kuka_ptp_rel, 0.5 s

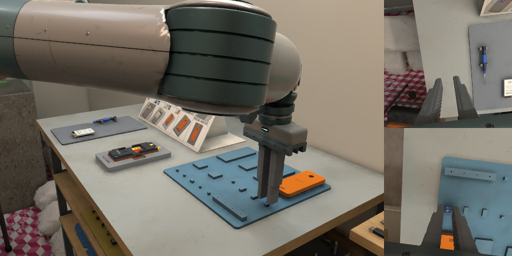R joints 48 89 -60 99 -93 79 39, 443 -639 34, 0 0 -100, 47 88 0, 17. L joints 98 25 -97 71 98 -88 -159, 733 171 158, 0 -1 -100, -41 -91 1, 23. Torso joints 707. Base. Camera -183 -811 402, 82 47 -33, 50 -87 0

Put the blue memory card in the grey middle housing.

R: PTP_REL {A1 -0.59, A2 -0.29, A3 -0.38, A4 -0.34, A5 -0.27, A6 -0.93, A7 0.25}
